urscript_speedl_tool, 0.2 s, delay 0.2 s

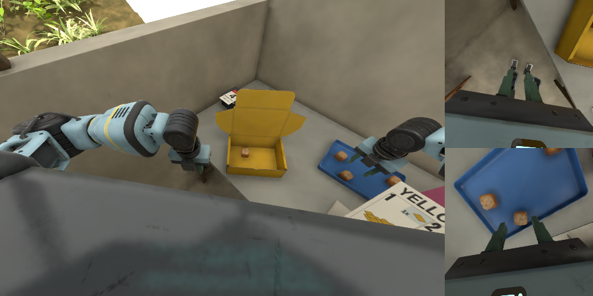R 509 495 251, 15 99 7, 46 -1 -89, 52. L -92 465 227, 0 100 0, 99 0 -10, 24. Base. Camera 588, 0 83 56, 100 0 0

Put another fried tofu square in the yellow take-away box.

speedl(in_tool([-0.016, 0.002, 0.078, -0.05, -0.36, 0.21]), a=5) # right
rq_move(134) # right
speedl(in_tool([0.000, 0.000, 0.000, 0.00, 0.00, 0.00]), a=5) # left
rq_move(199) # left
set_base([0.000, 0.000, 0.00])
